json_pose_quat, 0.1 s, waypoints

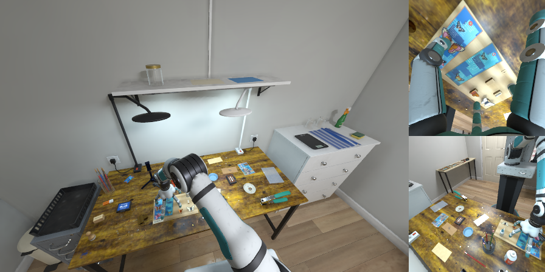R 589 307 64, 1 -3 -100, -1 -100 3, 153, tips 0 -83 147, 113 -37 129, 50 69 147, -50 69 147, -113 -36 129. Base. Camera 30 173 943, 82 -15 -56, -18 -98 0
{"arm": {"position": [0.589, 0.307, 0.064], "rotation": [0.015, 1.000, -0.005, 0.006], "gripper": 0.153, "thumb": [0.000, -0.083, 0.147], "index": [0.113, -0.037, 0.129], "middle": [0.050, 0.069, 0.147], "ring": [-0.050, 0.069, 0.147], "little": [-0.113, -0.036, 0.129]}, "base": [0.000, 0.000, 0.000]}

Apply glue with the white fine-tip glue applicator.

{"arm": {"position": [0.590, 0.295, 0.072], "rotation": [0.040, 0.997, 0.061, 0.035], "gripper": 0.130, "thumb": [0.000, -0.073, 0.147], "middle": [0.042, 0.058, 0.147], "ring": [-0.042, 0.058, 0.147], "little": [-0.112, -0.036, 0.129]}, "base": [0.000, -0.001, 0.000]}
